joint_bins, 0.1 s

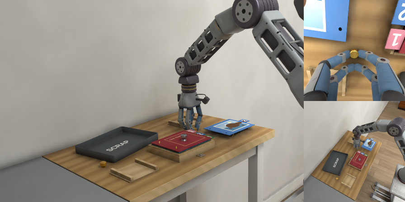R joints 7 37 91 0 52 -105, 897 -78 18, 0 0 -100, -13 99 0, 14, tips 19 -15 146, 18 15 146, -18 5 142, -18 -5 142. Torso joints 374. Base. Camera -68 998 492, 72 -65 -24, -68 -73 -6

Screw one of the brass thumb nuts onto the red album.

127 126 127 128 131 129 0 128 128 128 128 129 129 128 129 129 128 128 128 128 128 128 128
